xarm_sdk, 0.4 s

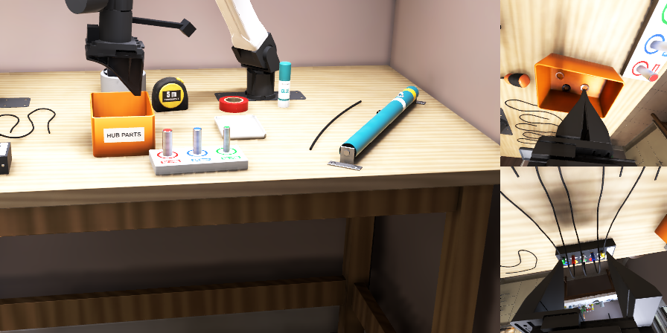R 336 -313 118, 38 10 -92, -11 99 6, 75. L 343 12 103, 1 -7 -100, 100 4 1, 0. Camera 1788 -67 512, -91 18 -36, 19 98 3
right.set_servo_cartesian([335.6, -312.9, 118.2, 176.1, 22.7, -175.3])
right.set_gripper_position(850)
left.set_servo_cartesian([343.1, 12.1, 102.9, 179.6, 4.0, 92.2])
left.set_gripper_position(0)

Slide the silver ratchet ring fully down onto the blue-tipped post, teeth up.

right.set_servo_cartesian([335.7, -312.8, 118.2, 176.1, 22.8, -175.3])
left.set_servo_cartesian([348.7, -7.9, 88.3, 179.9, 11.6, 91.7])
left.set_gripper_position(444)
